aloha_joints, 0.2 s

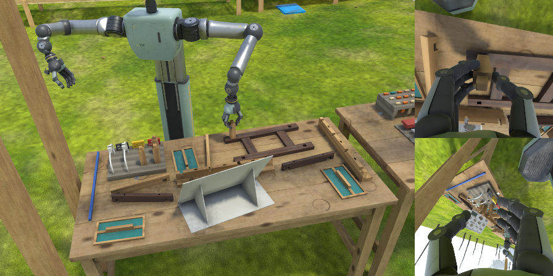R joints 132 95 -118 113 -76 25 -65, 448 -398 381, 28 50 -82, -96 7 -29, 49, tips 0 -34 145, 23 33 146, 0 33 146, -23 33 146. L joints 79 97 -112 116 -60 -13 45, 286 506 118, 0 1 -100, -49 87 1, 31, tips 0 22 145, 23 -16 145, 0 -26 147, -23 -17 146. Torso joints 827. Base. Camera 1938 865 1251, -77 -24 -59, -26 96 -6
[1.381, 1.688, -1.951, 2.017, -1.042, -0.220, 0.779, 0.25, 0.000, 0.022, 0.145, 0.023, -0.016, 0.145, 0.000, -0.026, 0.147, -0.023, -0.017, 0.146, 2.312, 1.661, -2.060, 1.975, -1.331, 0.433, -1.134, 0.39, 0.000, -0.034, 0.145, 0.023, 0.033, 0.146, 0.000, 0.033, 0.146, -0.023, 0.033, 0.146, 0.827, 0.000, 0.000, 0.000]

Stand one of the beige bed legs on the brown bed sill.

[1.385, 1.696, -1.940, 2.025, -1.057, -0.217, 0.780, 0.32, 0.000, 0.028, 0.145, 0.023, -0.026, 0.146, 0.000, -0.032, 0.147, -0.023, -0.027, 0.146, 2.312, 1.661, -2.060, 1.975, -1.331, 0.433, -1.135, 0.39, 0.000, -0.035, 0.145, 0.023, 0.033, 0.146, 0.000, 0.033, 0.146, -0.023, 0.033, 0.146, 0.827, 0.000, 0.000, 0.000]
